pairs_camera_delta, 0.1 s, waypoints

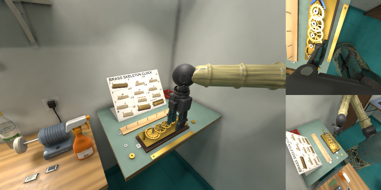R 156 130 528, 0 88 47, 53 40 -75, 40. Base. Camera 1350, 0 -89 -46

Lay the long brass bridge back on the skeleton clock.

position x=-4 y=+58 z=+16 rotation rx=-0.7 ry=-0.9 rz=-0.3 | base forward=+0 left=+0 turn_left=+0.0
